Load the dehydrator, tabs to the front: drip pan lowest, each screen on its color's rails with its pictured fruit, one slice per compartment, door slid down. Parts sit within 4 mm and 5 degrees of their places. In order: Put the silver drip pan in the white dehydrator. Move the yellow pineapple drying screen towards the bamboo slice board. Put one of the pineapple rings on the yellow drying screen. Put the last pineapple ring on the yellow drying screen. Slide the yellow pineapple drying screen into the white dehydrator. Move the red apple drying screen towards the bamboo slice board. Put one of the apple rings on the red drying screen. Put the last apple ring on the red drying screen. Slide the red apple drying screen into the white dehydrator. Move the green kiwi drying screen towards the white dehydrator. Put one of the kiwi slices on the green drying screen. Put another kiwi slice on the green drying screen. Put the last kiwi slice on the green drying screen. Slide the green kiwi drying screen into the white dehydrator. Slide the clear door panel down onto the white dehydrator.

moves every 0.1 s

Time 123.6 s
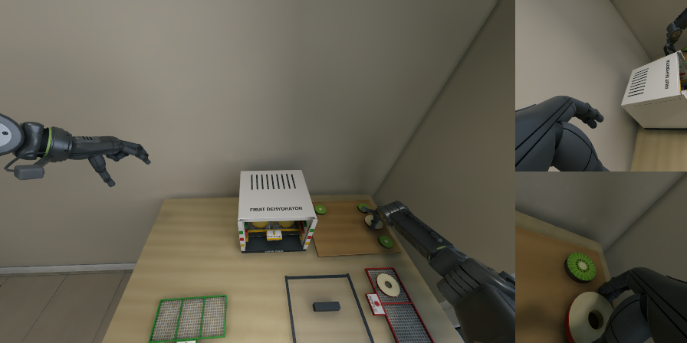C542 R627672363500600500561500579067t513500605i520584606m505576605r492534553l483533548e605597275 L423574333515598515433521429076t513506604i520416605m505416605r492467555l482467550e373552244

R495471465500501500500e537480462
R491478443500502500500e543475449
R488486426
R486494418500502501500
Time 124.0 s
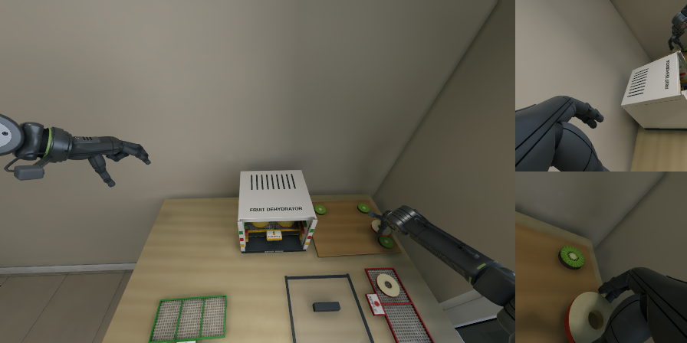C542 R625664348501600501563499578067t513500605i520584606m505576605r492534552l482533546e618590260 L423574333515598515432521429076t513506604i520416605m505416605r492467555l482467550e373552244

R485498415499502501500
R485500414499503501500
R485500414
R485500413499503501500
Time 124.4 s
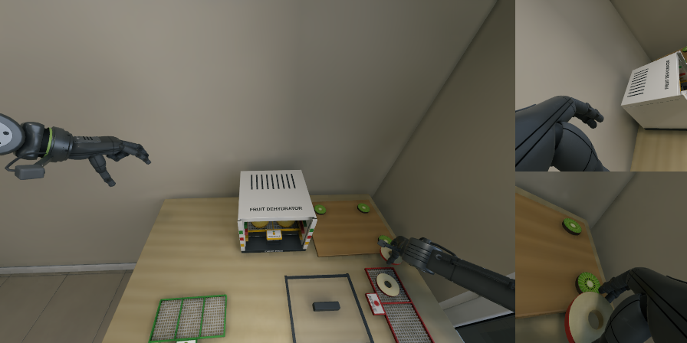C542 R620663321501600501565498576067t513500605i520584606m505576605r492534552l482533546e628575245 L423574333515598515432521429076t513506604i520416605m505416605r492467555l482467550e373552245

R485500413
R486500414499502501500
R486501415499502501500
R488506426499503501500
